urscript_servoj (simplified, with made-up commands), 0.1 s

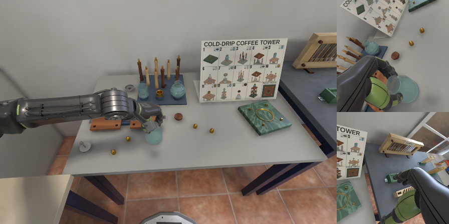R joints 92 64 -54 78 -127 101 -140, 521 -522 1091, -1 0 -100, 76 -64 0, 96, tips 15 -12 123, 21 106 124, 4 106 125, -13 107 122, -28 104 102. L joints 78 43 -91 119 51 -59 47, 444 67 828, 0 0 -100, -80 60 0, 35, tips 15 -22 124, 24 -72 125, 6 -72 125, -9 -40 60, -21 -40 54. Torso joints 341. Base. Camera 101 0 1307, 66 2 -75, 2 -100 0
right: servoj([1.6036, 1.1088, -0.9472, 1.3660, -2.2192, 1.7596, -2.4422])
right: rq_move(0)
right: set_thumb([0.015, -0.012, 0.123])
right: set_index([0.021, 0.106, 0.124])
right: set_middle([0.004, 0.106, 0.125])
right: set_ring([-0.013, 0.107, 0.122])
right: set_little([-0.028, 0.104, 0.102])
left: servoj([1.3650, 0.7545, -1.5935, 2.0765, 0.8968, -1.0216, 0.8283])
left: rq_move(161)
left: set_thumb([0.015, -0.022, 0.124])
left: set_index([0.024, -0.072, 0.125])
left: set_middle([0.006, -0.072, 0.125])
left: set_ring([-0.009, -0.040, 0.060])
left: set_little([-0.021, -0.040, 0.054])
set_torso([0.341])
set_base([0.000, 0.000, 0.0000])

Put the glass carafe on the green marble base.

left: servoj([1.4357, 0.7584, -1.5799, 2.0961, 0.9759, -1.0539, 0.8211])
left: rq_move(200)
left: set_thumb([0.016, -0.033, 0.123])
left: set_index([0.023, -0.066, 0.124])
left: set_middle([0.006, -0.067, 0.124])
left: set_ring([-0.009, -0.040, 0.058])
left: set_little([-0.021, -0.040, 0.052])
